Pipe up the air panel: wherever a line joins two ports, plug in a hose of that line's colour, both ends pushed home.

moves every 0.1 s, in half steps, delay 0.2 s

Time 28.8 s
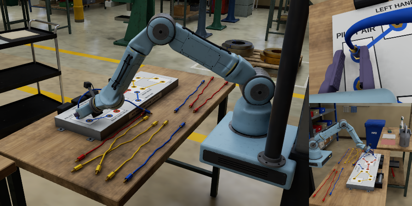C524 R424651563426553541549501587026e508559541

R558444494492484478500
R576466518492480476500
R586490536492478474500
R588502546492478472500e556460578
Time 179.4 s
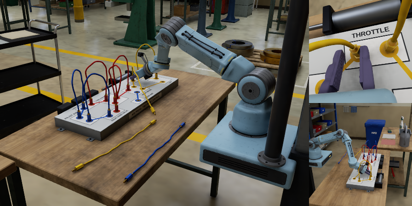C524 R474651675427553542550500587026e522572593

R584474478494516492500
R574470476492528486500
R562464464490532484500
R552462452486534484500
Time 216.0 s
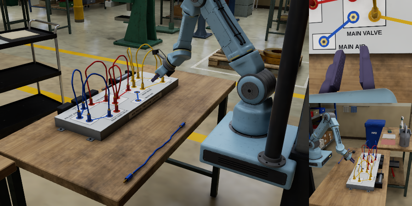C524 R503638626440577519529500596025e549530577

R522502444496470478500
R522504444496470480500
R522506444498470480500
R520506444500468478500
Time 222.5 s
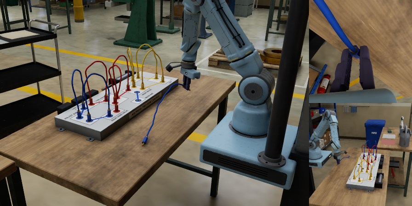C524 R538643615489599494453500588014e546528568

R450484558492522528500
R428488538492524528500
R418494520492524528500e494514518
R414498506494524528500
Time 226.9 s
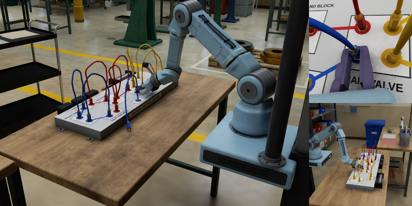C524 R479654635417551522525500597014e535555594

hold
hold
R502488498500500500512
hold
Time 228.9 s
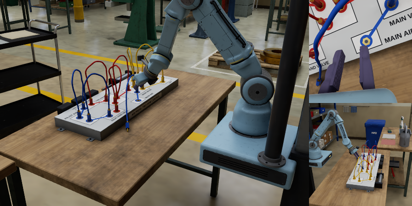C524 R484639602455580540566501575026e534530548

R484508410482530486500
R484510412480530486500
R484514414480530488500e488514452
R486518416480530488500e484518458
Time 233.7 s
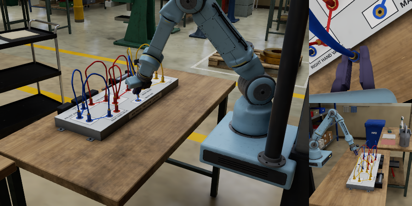C524 R484639592465584541576500565013e533530536

R506506562520476520500e492512562
R500514554518476520500e484522562
R492518544516474522500e476532558
R486522530514474522500e470538552
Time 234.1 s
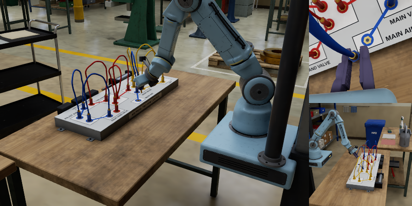C524 R485639604447573544564500577013e532531546

R484524520512478520500e470542548
R482526514508486514500e472538534
R482524510e478530518
R488514506e488516506
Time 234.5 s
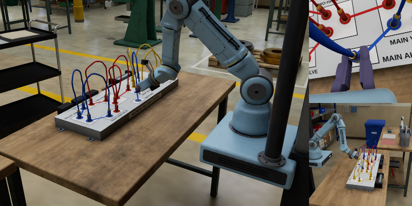C524 R482644610430559540550500586013e527539557

Re496504502
R500500500
hold
hold
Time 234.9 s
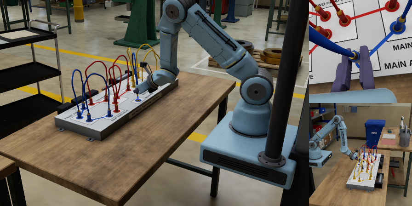C524 R480647611429558540549500587013e523543560

R504510500
R506520498
R504520500
R500514500
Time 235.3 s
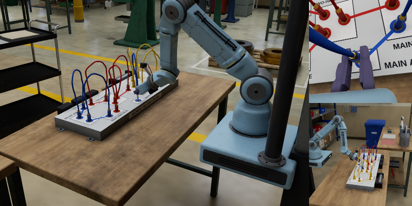C524 R481648611429558540549500587013e523544560

R500516500
R500518500
R500516500
R500516500
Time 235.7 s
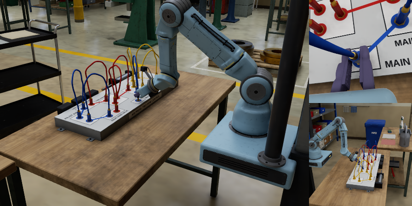C524 R481652611429558540549500587013e520547561

hold
R500512500
hold
hold
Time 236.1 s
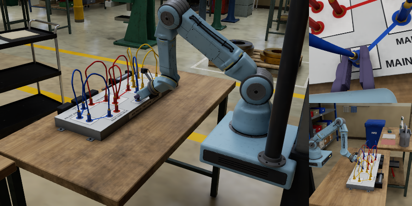C524 R481654611429558540549501587013e519549562

R500518500
R500530500
R500540500
R500548500
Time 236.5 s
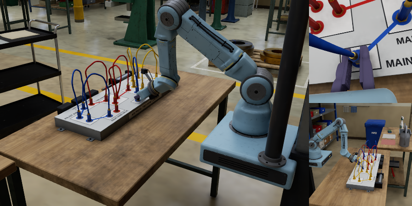C524 R481654611428557540549501587013e518550562

R500542500
R500540500
R500528500
R500514500
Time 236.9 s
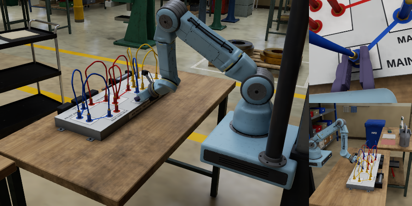C524 R481656611427555541549501587013e517552563

R500504500
R500494500
R500492500
hold
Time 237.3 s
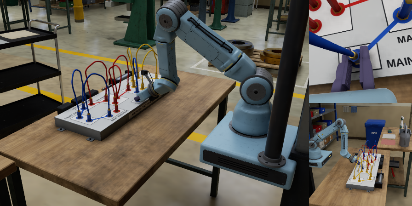C524 R481656611429557541550500587013e517551562

hold
R502492500500500500513
hold
hold
hold
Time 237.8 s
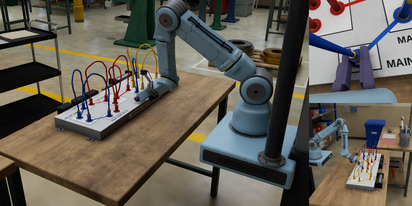C524 R481656611429558540549500587014e518550562

R506492496
R518472492e526470498
R536454486498500496500
R554446474494500488500
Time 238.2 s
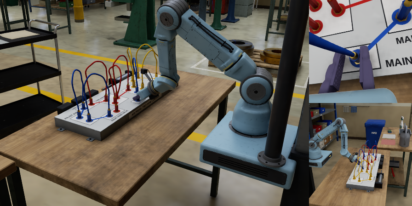C524 R482654611429558540549500587026e519549561

R564446462490500484540
R572450458488500480540
R576452458488500478540
R576454456488500478535
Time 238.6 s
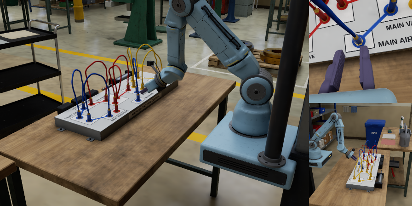C524 R492643605433565537549500587027e531535557

R570458458488502478500
R558466464488502480500
R540478476490500484500
R518490490
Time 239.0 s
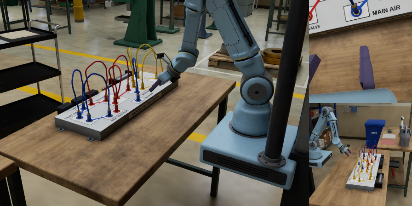C524 R509633595445577531549500587072e551520550

hold
hold
hold
hold
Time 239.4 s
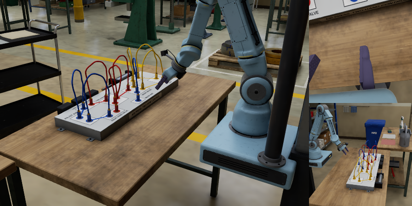C524 R514630592450582528549500587072e560516548

hold
R500502500
hold
hold
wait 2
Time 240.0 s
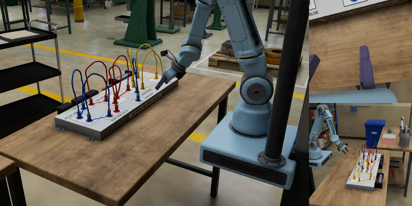C524 R514630592450582528549500587072e560516548

hold
hold
hold
hold
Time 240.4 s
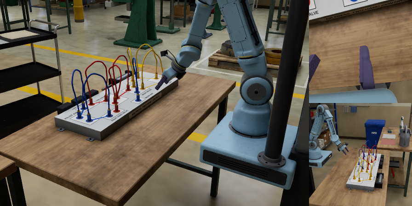C524 R514630592450582528549500587072e560516548

hold
hold
hold
hold
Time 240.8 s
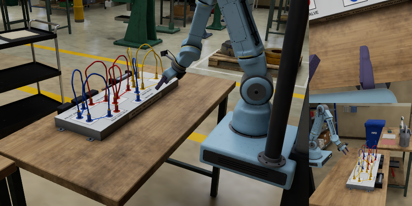C524 R514630592450582528549500587072e560516548

done
